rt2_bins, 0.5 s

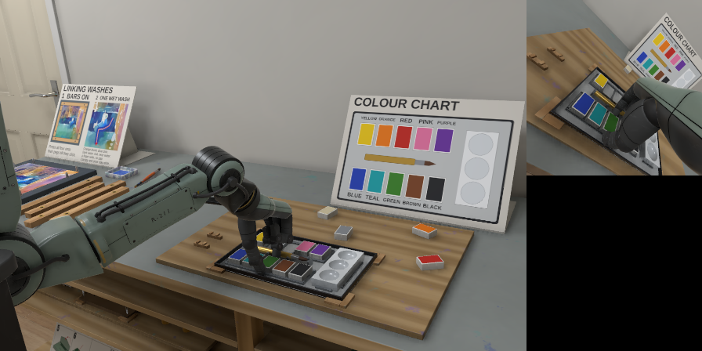R 430 -254 857, -1 -9 -100, 94 -34 2, 24, tips 20 26 148, 20 84 150, 9 54 76, -13 51 67. Camera -428 -471 1348, 91 23 -33, 21 -97 -8

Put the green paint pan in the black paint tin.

0 126 129 128 130 127 128 197 127 119 129 127 137 129 128 128 128 128 127 128
